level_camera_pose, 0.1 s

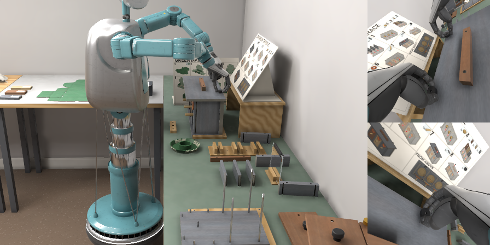R 191 563 1918, 0 100 0, 99 0 -15, 19, tips 15 30 125, 24 64 125, 6 64 125. L 179 562 2163, 0 100 1, -77 0 64, 18, tips 16 -29 124, 25 -61 125, 5 -64 125. Base. Camera 788, 1 36 93, 100 -2 0
R548641730500600500599500485019t500500500i500500500m500500500 L545640791500600501423500564018t500500500i500500500m500500500 B500500500

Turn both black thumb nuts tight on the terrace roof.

R548641729500600499591499458003t505531488i498486495m499486494 L546641791501600501443500582003t500472489i497512496m500514494
